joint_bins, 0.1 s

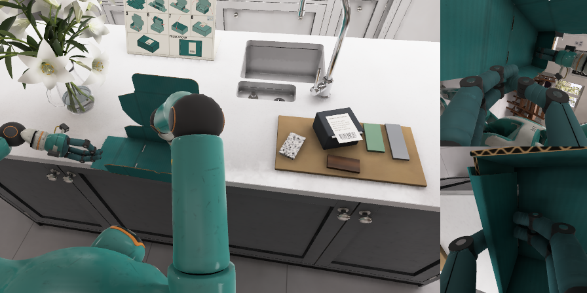R joints 134 23 -139 88 -49 55 149, 489 -110 27, 6 -31 -95, 3 95 -31, 3, tips 0 -15 145, 12 6 142, -12 5 143. L joints 36 73 -25 101 -51 59 -65, 460 216 78, 16 -86 -49, 9 -48 87, 0, tips 0 0 140, 12 -2 145, -12 -2 145. Torso joints 475. Base. Camera -17 -295 824, 59 13 -80, 15 -99 -5

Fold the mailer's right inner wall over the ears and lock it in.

129 132 129 130 128 127 127 0 128 119 133 128 133 130 128 135 131 128 128 128 128 128 128 128 1 128 130 129 128 126 129 128 126 129 128 128 128 128
